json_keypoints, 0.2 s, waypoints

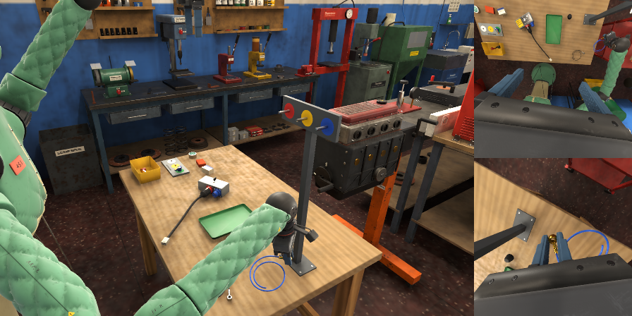R 892 -445 166, 22 3 -97, -63 -76 -17, 16. L 729 -41 788, 0 0 -100, 0 -100 0, 110. Camera 489 -1062 865, 32 84 -44, 94 -35 0
{"right": {"points": [866.0, -448.9, 282.5, 903.9, -431.4, 168.6, 881.0, -458.7, 162.5]}, "left": {"points": [728.8, -41.0, 908.1, 728.6, -105.9, 788.0, 728.5, 24.1, 788.2]}}

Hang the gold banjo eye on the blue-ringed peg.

{"right": {"points": [839.9, -453.4, 331.2, 894.8, -436.6, 225.3, 883.8, -452.4, 219.0]}, "left": {"points": [728.7, -40.8, 908.1, 728.7, -105.7, 788.1, 728.5, 24.3, 788.1]}}
